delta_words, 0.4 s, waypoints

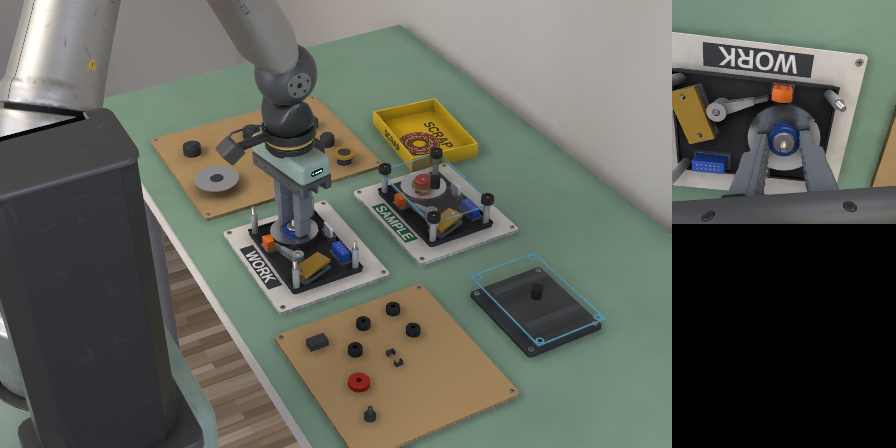R -70 818 1096, 0 100 -1, -63 1 78, 27. Base. Camera 1657, -1 60 80, 100 2 0

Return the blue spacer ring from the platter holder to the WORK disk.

R down 3 away 1 tipaway 0 close 4 B500500500
